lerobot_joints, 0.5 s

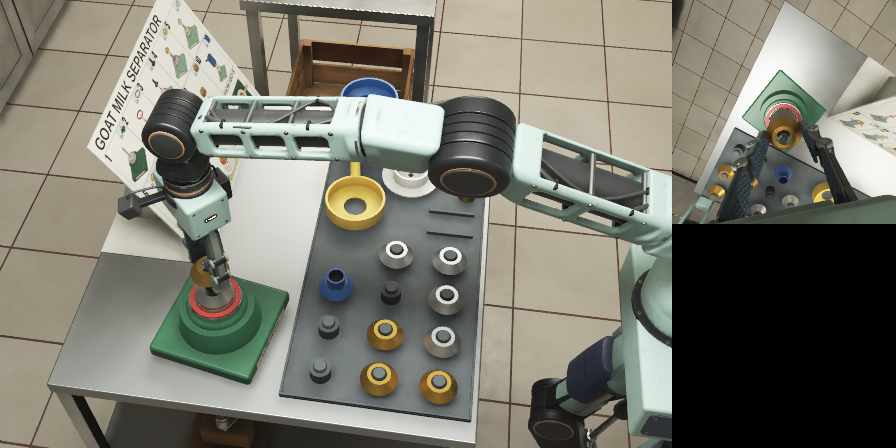R joints -8 60 -17 42 15 80 -49, 704 20 1033, 0 0 -100, 71 -71 0, 55. Torso joints 412. Base. Camera 391 713 2028, 11 -62 -78, -99 -16 -2
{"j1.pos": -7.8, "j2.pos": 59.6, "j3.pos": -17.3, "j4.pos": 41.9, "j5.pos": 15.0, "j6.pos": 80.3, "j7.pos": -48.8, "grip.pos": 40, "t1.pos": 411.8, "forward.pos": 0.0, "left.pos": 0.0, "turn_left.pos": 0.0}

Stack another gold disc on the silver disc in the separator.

{"j1.pos": -8.1, "j2.pos": 61.0, "j3.pos": -16.6, "j4.pos": 46.5, "j5.pos": 15.0, "j6.pos": 74.2, "j7.pos": -49.3, "grip.pos": 36, "t1.pos": 411.8, "forward.pos": -0.2, "left.pos": -0.1, "turn_left.pos": 0.0}
